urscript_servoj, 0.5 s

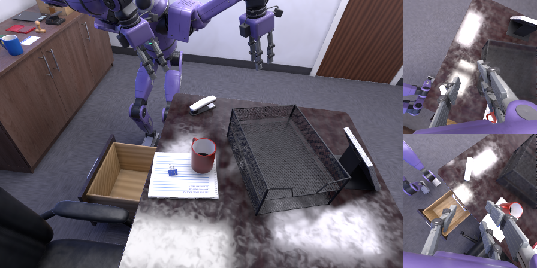R joints 152 43 -87 77 -49 82 -63, 584 150 1038, -14 33 -93, 79 61 10, 65. L joints 40 130 4 83 110 -106 -48, 501 527 1073, -11 28 -96, 80 59 8, 48. Torso joints 247. Camera 1366 374 1485, -72 -3 -69, -10 99 7
servoj([2.6599, 0.7556, -1.5270, 1.3366, -0.8469, 1.4266, -1.1028]) # right
rq_move(125) # right
servoj([0.6947, 2.2681, 0.0695, 1.4556, 1.9238, -1.8526, -0.8394]) # left
rq_move(158) # left
set_torso([0.247])

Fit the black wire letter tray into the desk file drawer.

servoj([2.6578, 0.6695, -1.5817, 1.3013, -0.8025, 1.2019, -0.7579]) # right
servoj([0.6224, 2.2395, 0.0671, 1.4281, 1.7722, -1.7476, -1.2537]) # left
set_torso([0.248])
